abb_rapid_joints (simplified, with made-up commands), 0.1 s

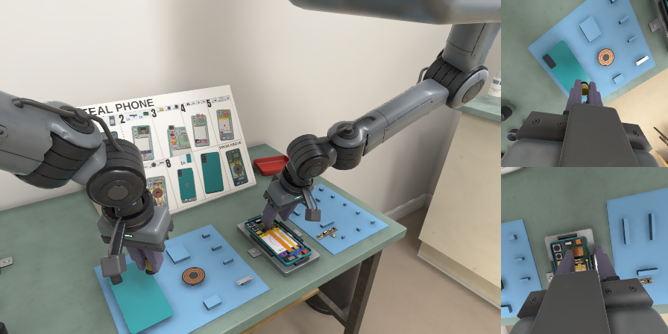R joints 15 31 -86 101 13 -69 75, 277 -63 35, 37 1 -93, 0 -100 -2, 41. L joints 16 71 -78 123 -22 -40 60, 225 257 101, 19 -19 -96, -70 -71 0, 14. Torso joints 617. Base. Camera -221 378 521, 71 -52 -47, -57 -82 4
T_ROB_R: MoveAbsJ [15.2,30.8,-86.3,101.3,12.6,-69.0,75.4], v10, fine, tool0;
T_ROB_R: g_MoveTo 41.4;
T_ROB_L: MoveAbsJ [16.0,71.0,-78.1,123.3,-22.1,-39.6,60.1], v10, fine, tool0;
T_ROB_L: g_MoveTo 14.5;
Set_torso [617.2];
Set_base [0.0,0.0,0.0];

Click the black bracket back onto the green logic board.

T_ROB_R: MoveAbsJ [16.7,30.2,-88.9,102.0,14.9,-71.2,75.0], v150, fine, tool0;
T_ROB_R: g_MoveTo 38.4;
T_ROB_L: MoveAbsJ [16.1,71.2,-78.0,123.4,-22.2,-39.6,60.2], v10, fine, tool0;
T_ROB_L: g_MoveTo 0.0;
